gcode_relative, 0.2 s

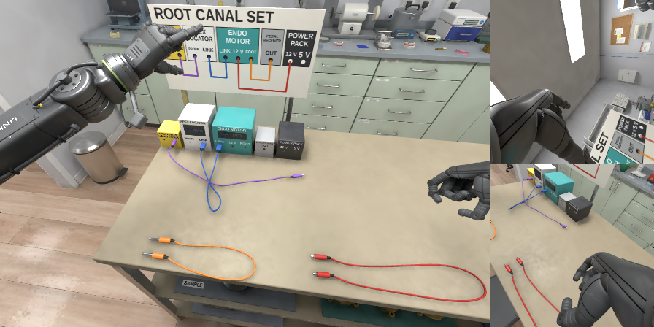R 405 -330 193, -46 18 -87, 86 35 -38, 18, tips 14 18 91, 14 61 92, 6 36 62, -8 34 55, -18 33 50. L 572 186 388, 87 -41 -27, 0 55 -83, 61, tips 13 11 103, 13 -89 104, 5 -37 63, -9 -33 56, -18 -33 50. Base. Head 8 46. Camera 133 12 546, 69 10 -72, 14 -99 0

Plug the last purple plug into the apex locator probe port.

T1 G91 G1 X0.2 Y-0.3 Z-0.1 A0.0 B0.0 C0.0 S18.1
T2 G91 G1 X18.0 Y-87.2 Z-38.5 A-17.8 B24.3 C-8.6 S61.1
